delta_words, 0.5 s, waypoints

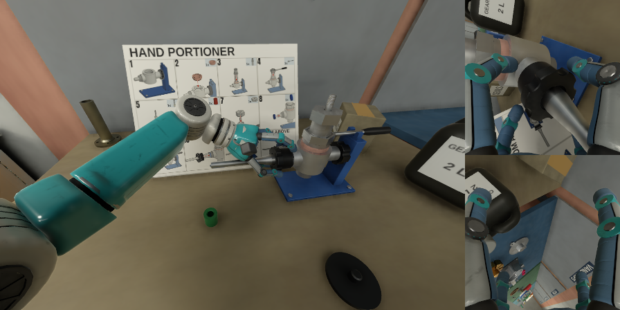R 442 7 252, 30 64 71, 50 -74 46, 126, tips 0 -73 123, 72 0 123, 0 72 123, -72 0 123. L 109 228 293, 90 44 -2, -18 34 -92, 72, tips 0 43 123, 43 0 123, 0 -43 123, -44 0 123. Base. Head 2 37. Camera 1238, 0 61 80, 100 0 0

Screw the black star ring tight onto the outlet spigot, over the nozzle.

R right 0m500500500 L down 2 away 3 tipnear 37 tipright 6 close 1t500500500i500500500m500500500r500500500 B500500500
